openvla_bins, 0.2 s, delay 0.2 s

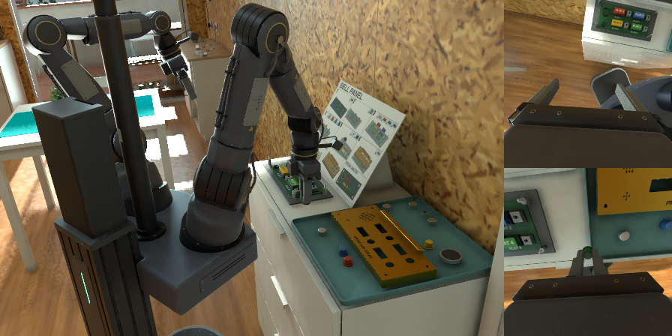R 147 79 1227, 6 91 42, 23 39 -89, 16. L -200 -245 1418, 35 80 49, 32 39 -87, 110. Base. Camera 1493, -7 -90 -43

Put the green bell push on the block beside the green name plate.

126 115 162 128 128 128 0 128 128 128 128 128 128 255 128 128 128
